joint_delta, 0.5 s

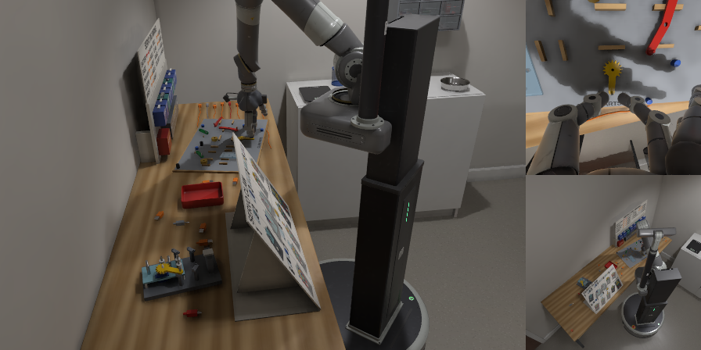R joints -31 40 -37 126 39 29 16, 492 -38 908, 4 -8 -100, 42 -90 9, 14, tips 0 -20 175, 30 125 156, 0 18 178, -30 125 157. Torso joints 850. Base. Camera -486 1220 1611, 52 -70 -50, -81 -58 -4

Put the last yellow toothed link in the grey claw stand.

R522517527496526478488501t500499501i500500500m500500500r500499501
